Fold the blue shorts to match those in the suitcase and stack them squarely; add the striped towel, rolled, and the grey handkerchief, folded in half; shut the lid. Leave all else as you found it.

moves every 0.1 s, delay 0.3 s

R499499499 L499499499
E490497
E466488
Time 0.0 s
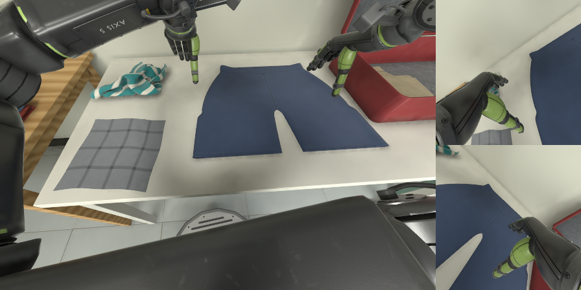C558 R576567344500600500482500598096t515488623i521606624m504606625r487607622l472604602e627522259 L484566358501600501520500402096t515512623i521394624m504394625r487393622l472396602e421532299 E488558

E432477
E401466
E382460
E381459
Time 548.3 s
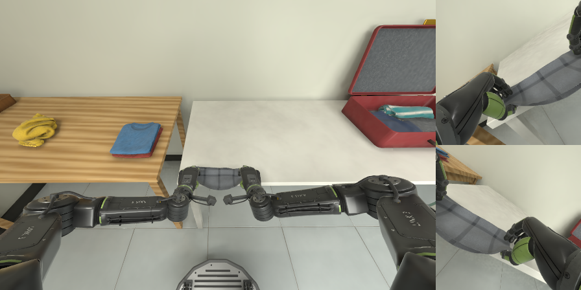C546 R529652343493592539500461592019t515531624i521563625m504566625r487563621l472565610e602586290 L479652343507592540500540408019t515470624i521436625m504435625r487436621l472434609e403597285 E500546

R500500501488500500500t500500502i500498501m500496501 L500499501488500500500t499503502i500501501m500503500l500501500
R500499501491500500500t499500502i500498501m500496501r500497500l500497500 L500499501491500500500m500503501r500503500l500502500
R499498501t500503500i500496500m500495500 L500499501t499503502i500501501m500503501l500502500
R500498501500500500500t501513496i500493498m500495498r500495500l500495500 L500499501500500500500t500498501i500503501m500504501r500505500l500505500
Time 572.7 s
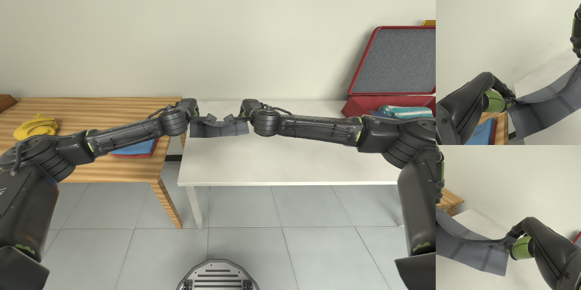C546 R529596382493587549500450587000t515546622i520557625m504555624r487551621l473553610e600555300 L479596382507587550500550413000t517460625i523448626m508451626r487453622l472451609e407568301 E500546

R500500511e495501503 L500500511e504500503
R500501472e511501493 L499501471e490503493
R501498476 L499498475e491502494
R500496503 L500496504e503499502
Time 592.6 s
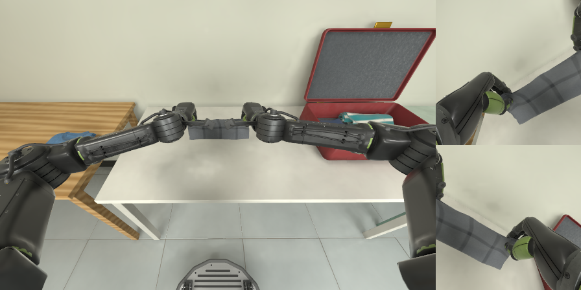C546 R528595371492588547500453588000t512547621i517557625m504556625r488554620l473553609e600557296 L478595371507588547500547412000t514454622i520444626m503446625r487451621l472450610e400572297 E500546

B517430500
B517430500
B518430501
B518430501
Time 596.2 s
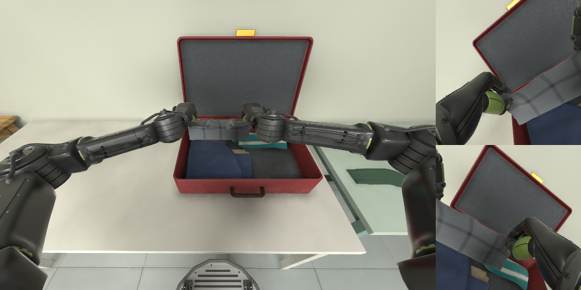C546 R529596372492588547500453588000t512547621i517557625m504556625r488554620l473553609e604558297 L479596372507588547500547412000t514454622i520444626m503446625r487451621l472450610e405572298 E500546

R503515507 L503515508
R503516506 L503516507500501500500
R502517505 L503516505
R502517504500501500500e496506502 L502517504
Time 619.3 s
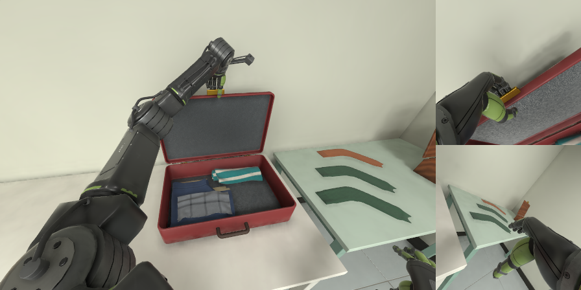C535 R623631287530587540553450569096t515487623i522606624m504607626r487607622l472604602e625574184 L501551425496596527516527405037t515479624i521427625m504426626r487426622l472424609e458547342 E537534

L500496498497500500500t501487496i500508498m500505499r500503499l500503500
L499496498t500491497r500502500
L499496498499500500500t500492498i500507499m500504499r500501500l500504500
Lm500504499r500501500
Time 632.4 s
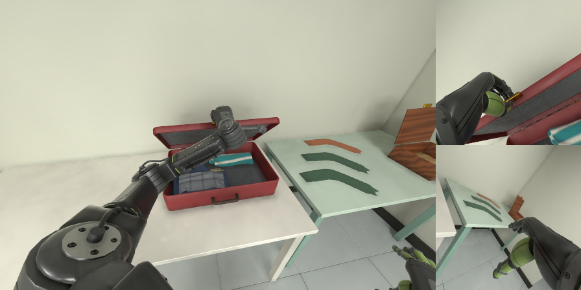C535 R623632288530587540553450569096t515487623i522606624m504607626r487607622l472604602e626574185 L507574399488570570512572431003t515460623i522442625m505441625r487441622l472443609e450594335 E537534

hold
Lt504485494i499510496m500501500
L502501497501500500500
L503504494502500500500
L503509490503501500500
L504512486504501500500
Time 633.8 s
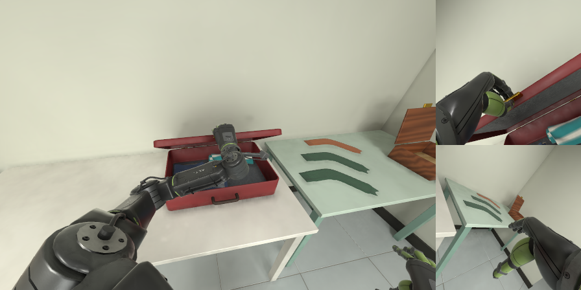C535 R623631287530587540553450569096t515487623i522606624m504607626r487607622l472604602e625574185 L509587387486559579510581442003t516460623i521442625m505441625r487441622l472443609e447606327 E537534

L505529481505501501500
L505529482505500500500
L505529483505500500500
L505529484505500500500e502510490
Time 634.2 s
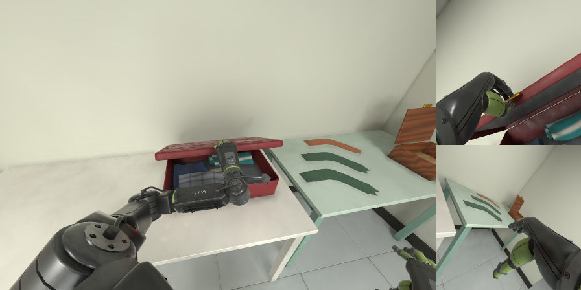C535 R623632287530587540553450569096t515487623i522606624m504607626r487607622l472604602e625574185 L511601378485550585508586450004t516460623i521442625m505441625r487441622l472443609e445613320 E537534

L505528485505500500500t504484493i499509497e503510490
L504527487504501500500e504516483
L504525488503501500500e504517481
L504522489503500500500
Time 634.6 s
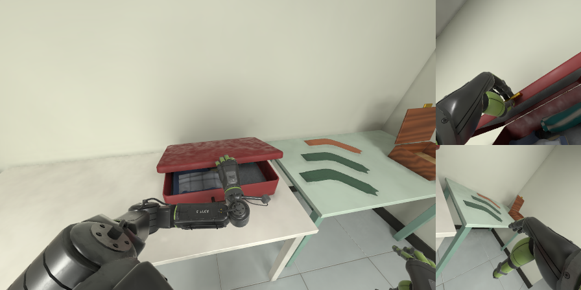C535 R623632287530587540553450569096t515487623i522606624m504607626r487607622l472604602e625574185 L512614372484543589508590457004t516461623i521442625m505441625r487441622l472443609e445618315 E537534

L504519491503500500500
L504516492503501500500
L503511493
L503507494501501499500
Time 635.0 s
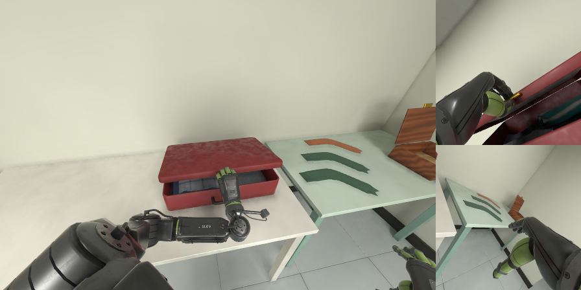C535 R623631287530587540553450569096t515487623i522606624m504607626r487607622l472604602e625574185 L513625369483538591506592462004t516461623i520442625m505441625r487441622l472443609e447623308 E537534

L503503495
hold
hold
hold
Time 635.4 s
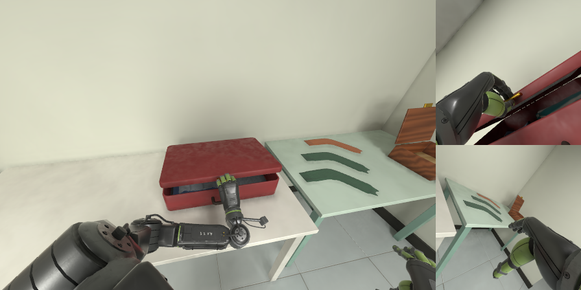C535 R623631287530587540553450569096t515487623i522606624m504607626r487607622l472604602e625574184 L513631367484536592506593465004t516461623i520442625m505441625r487441622l472443609e447624307 E537534

L503499495500500500500
L503501495501500500500
L503503495
L503503495502501499500
L502503495
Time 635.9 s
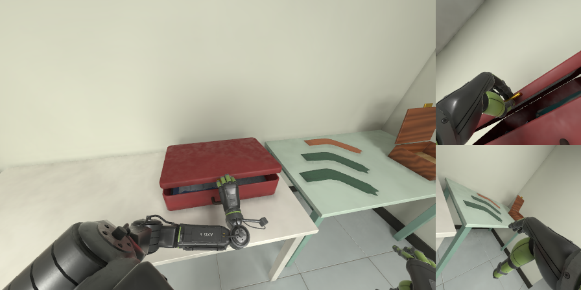C535 R623631287530587540553450569096t515487623i522606624m504607626r487607622l472604602e625574184 L513631367483535592506594465004t516461623i520442625m505441625r487441622l472443609e447625306 E537534

L502503496501500500500
L502503496501500500500
L502503496502501500500
L502503496
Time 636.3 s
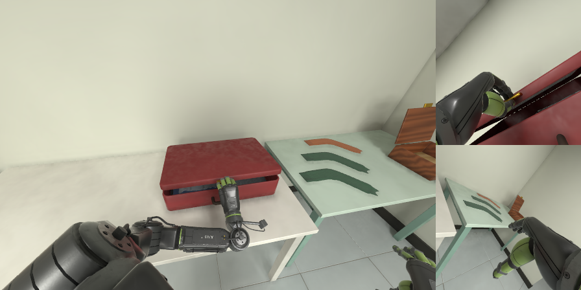C535 R623631287530587540553450569096t515487623i522606624m504607626r487607622l472604602e625574184 L513634367484533593505594467004t516461623i520442625m505441625r487441622l472443609e448625305 E537534

L502503496501500499500
L502503496502500499500
L502503496
L502504496501500500500
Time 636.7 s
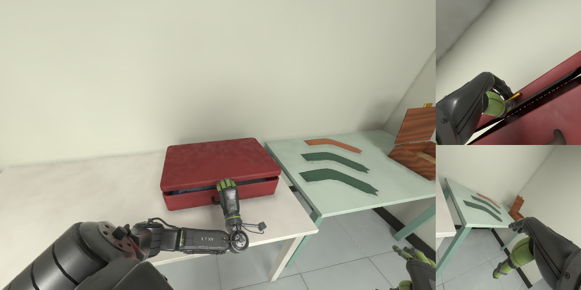C535 R623631287530587540553450569096t515487623i522606624m504607626r487607622l472604602e625574185 L513636367484531594505595470004t516461623i520442625m505441625r487441622l472443609e449626305 E537534

L502504496502500500500
L502502496
L502501496
L502501496t504482493i500509497
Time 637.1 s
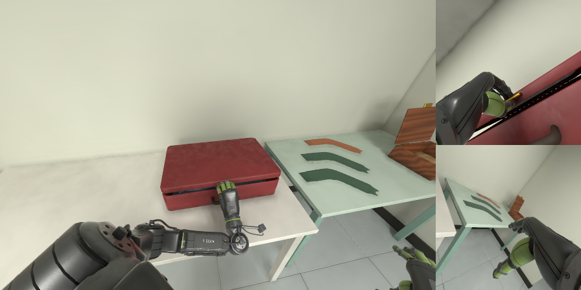C535 R623631287530587540553450569096t515487623i522606624m504607626r487607622l472604602e625574185 L513639367483528594504596472004t516461623i520442625m505441625r487441622l472443609e450627304 E537534

L502500496501501499500
L502500496
L502500496501500500500
L502500496
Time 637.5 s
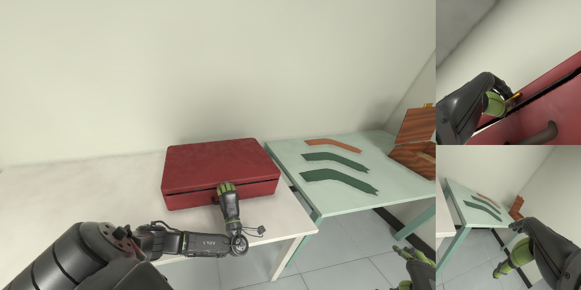C535 R623631287530587540553450569096t515487623i522606624m504607626r487607622l472604602e625574185 L513640366483527595504596473004t516461623i521442625m505441625r487441622l472443609e450627303 E537534

L502500497501500499500
L502500496
L502500496
L502501496
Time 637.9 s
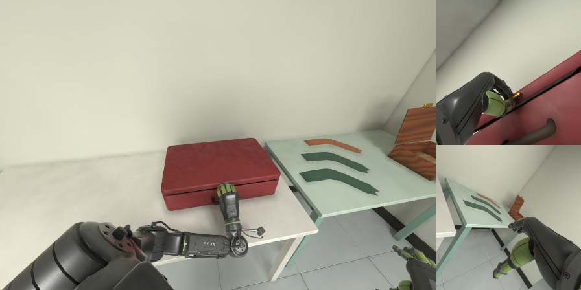C535 R623631287530587540553450569096t515487623i522606624m504607626r487607622l472604602e625574184 L513642366483525595504597475004t516460623i521442625m505440625r487441622l472443609e451627303 E537534

L502501496501501500500
L502500496
L502500496501500499500
L502500496501500499500
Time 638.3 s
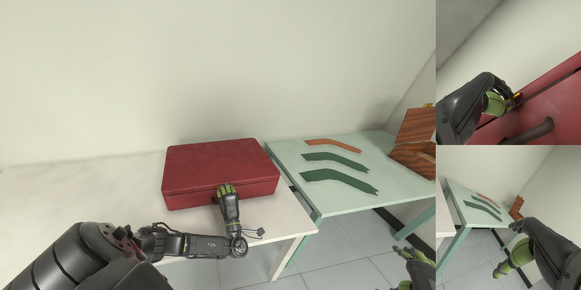C535 R623631287530587540553450569096t515487623i522606624m504607626r487607622l472604602e625574184 L513643366483525595504597475004t516460623i521442625m505440625r487441622l472443609e452628302 E537534

L502500496
L502501496t503483492m500503498r500501500e503503495
L502502497500500500500e504504492
L502502497e504503493
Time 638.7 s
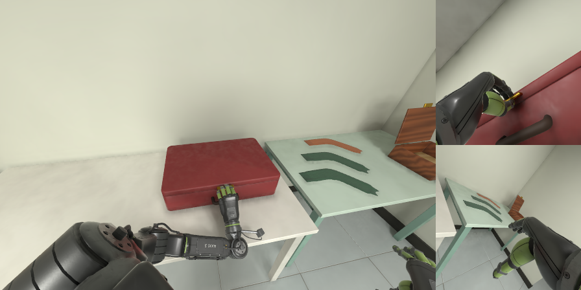C535 R623631287530587540553450569096t515487623i522606624m504607626r487607622l472604602e625574185 L513644366483523596504597477004t516460623i521441625m505440625r487441622l472443609e452628302 E537534

Le502502497
L502501497500501499500
Lt502485493i499512495r500503499
hold
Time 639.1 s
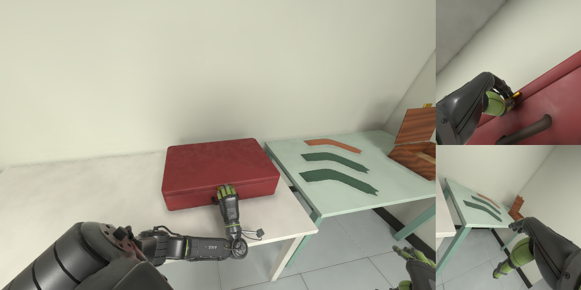C535 R623632287530587540553450569096t515487623i522606624m504607626r487607622l472604602e625574185 L513644366483522596503598478004t516459623i521440625m505439625r487440622l472443609e453629301 E537534

Lt502487494i500511496
Lt501494498i500505499m500502500r500501500
L501499497t500501500i500499500m500499500r500499500l500499500
Lt500503500i500497500m500497500r500497500l500497500
L501498498t500504500i500495500m500495500r500495500l500495500
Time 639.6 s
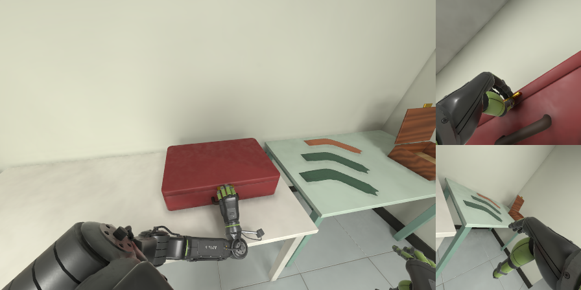C535 R623632287530587540553450569096t515487623i522606624m504607626r487607622l472604602e625574185 L513644366483521596504598479004t516459623i521440625m505439625r487440622l472443609e453629301 E537534

Lm500496500
Lt500506501i500499500m500500499r500497500l500493500
Lt500506501m500501500r501499499l500494500
Lt500507501i500499500m499500500r501499499l500494500
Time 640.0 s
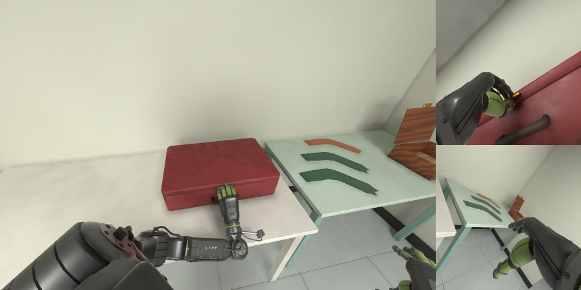C535 R623632287530587540553450569096t515487623i522606624m504607626r487607622l472604602e625574185 L514644366484522596504598478012t516462623i521435625m504434626r487435623l472439609e453629301 E537534

L499499499t499507501i500497500m500497500r500498499l500495500
L499499498i500498500m500498500l500498500
L500499495t500505500i500497500m500497500r500497500l500497500
L500499492t500503500i500499500r500498500l500498500
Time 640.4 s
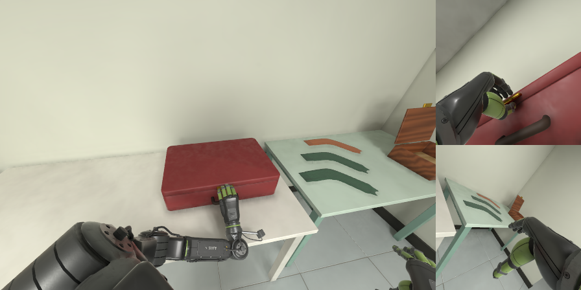C535 R623632287530587540553450569096t515487623i522606624m504607626r487607622l472604602e625574185 L514644366484522596504598478020t516470624i521434626m504434625r488433622l472432609e453629301 E537534

L501498488t500505500i500495500m500495500r500495500l500495500
L502498485t500502500i500498500m500498500r500498500l500498500
L502497483t500507500i500494500m500494500r500494500l500494500e500507485
L502497483t500502500i500498500m500498500r500498500l500498500e500509480
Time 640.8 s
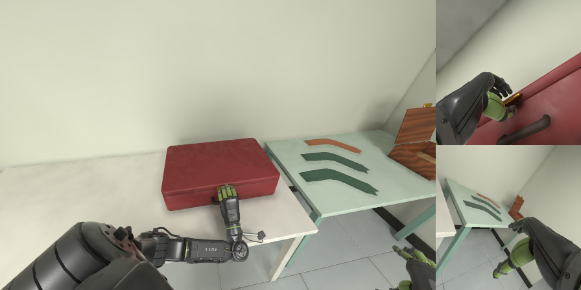C535 R623632287530587540553450569096t515487623i522606624m504607626r487607622l472604602e625574185 L514644363484522596504598478029t515475624i521431626m504431625r487430622l472428609e452630299 E537534

L501496483498501500500t500508500i500492500m500492500r500492500l501493500e497506484
L501495483496502500500t500502500i500498500m500498500r500499500l500498500
L500494483495503499500t500509500i500492500m500492500r500492500l501494500
L500494484494503499500t500502500i500499500m500499500r500499500l500498500
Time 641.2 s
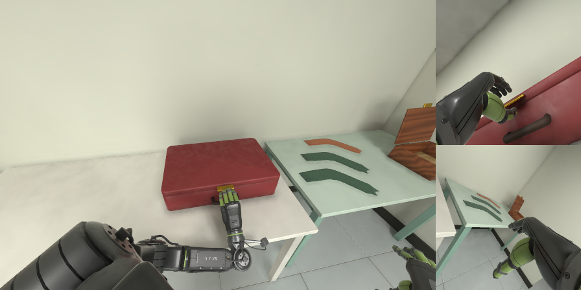C535 R623632287530587540553450569096t515487623i522606624m504607626r487607622l472604602e625574185 L515643356484523596504597478039t515480624i521426626m504426625r487425622l472423609e452633293 E537534

L500493484494503499500t500509500i500491500m500491500r500491500l500490500
L501491484495503500500t500502500i500498500m500499500r500498500l500494500
L500490485495503500500t500510500i500490500m500491500r500490500l500494499
L500490485495502499500t500502500i500498500m500498500r500498500l500500499
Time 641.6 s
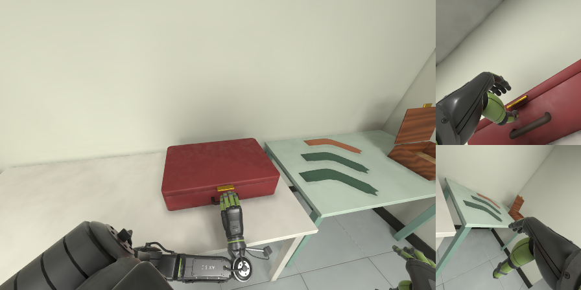C535 R623632287530587540553450569096t515487623i522606624m504607626r487607622l472604602e625574185 L516641349488531594503595469052t515487624i521420626m504419625r487419622l473417609e448633290 E537534

L500489486495502499500t500509500i500491500m500490500r500491500l500492497
L500488486495503499500t500503500i500498500m500497500r500497500l500496499
L499488487495503500500t500509500i500491500m500491500r500491500l500492497
L499488487495503500500t500504500i500497500m500497500r500497500l500498499
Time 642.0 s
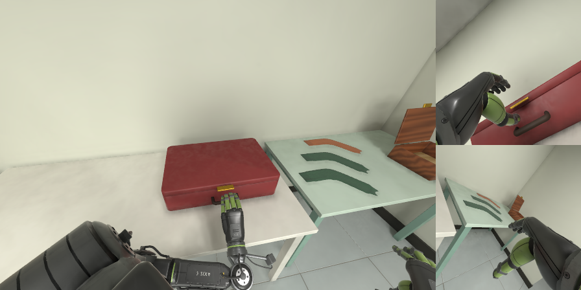C535 R623632288530587540553450569096t515487623i522606624m504607626r487607622l472604602e625574185 L517638342492539592503592462067t515494624i521412626m504412626r487411622l473411609e445633288 E537534

L500487487495503499500t501508500i500492500m500492500r500492500l500494497
L500486488495502499500t501504500i500497500m500496500r500496500l500497499
L499486488496502499500t500507499i500493499m500492500r500492499l499494497
L498486489496502499500t500503499i500497499m500496499r500496499l500498499
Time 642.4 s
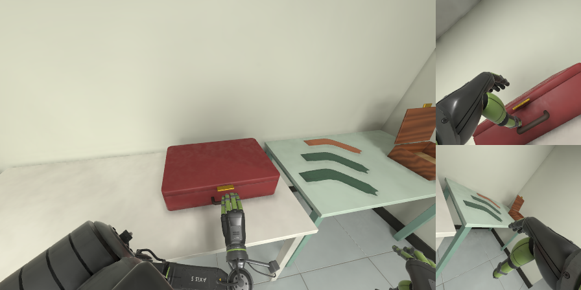C535 R623632288530587540553450569096t515487623i522606624m504607626r487607622l472604602e625574185 L517634337496545589501589455083t514502625i521404626m504404626r487404622l473403606e443633286 E537534

L498488491496502500500t500505499i500495499m500495500r500495500l500496498
L499490493497502500500m500497500
L499494495
Le501500503
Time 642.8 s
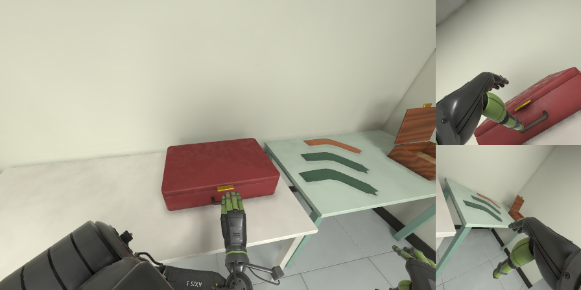C535 R623632288530587540553450569096t515487623i522606624m504607626r487607622l472604602e625574185 L518628332499551586501586449096t515509624i521397625m504397626r487396621l472398604e442634285 E537534

hold
hold
hold
hold
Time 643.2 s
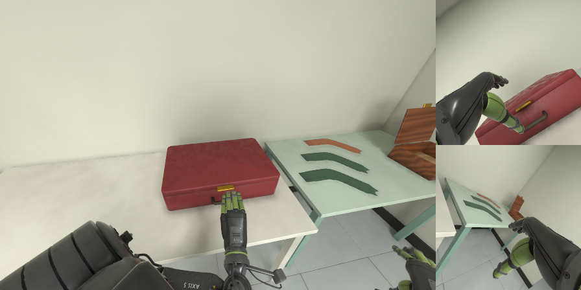C535 R623632288530587540553450569096t515487623i522606624m504607626r487607622l472604602e625574185 L518626330501554584500584446096t515512623i521396625m504394626r487393622l472396602e442634284 E537534

hold
L499499501
hold
hold
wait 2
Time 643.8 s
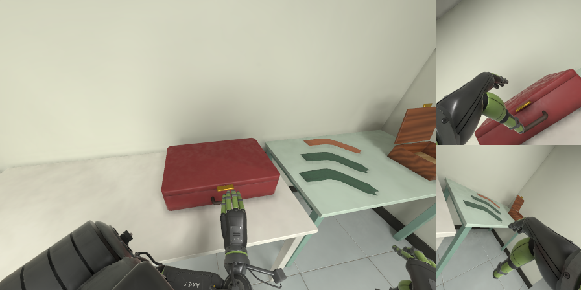C535 R623632288530587540553450569096t515487623i522606624m504607626r487607622l472604602e625574185 L518626330501554584500584446096t515512623i521396625m504394626r487393622l472396602e442633285 E537534

hold
hold
hold
hold
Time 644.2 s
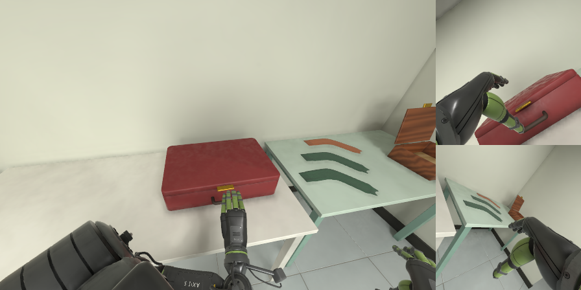C535 R623632288530587540553450569096t515487623i522606624m504607626r487607622l472604602e625574185 L518626330501554584500584446096t515512623i521396625m504394626r487393622l472396602e442633285 E537534

hold
hold
hold
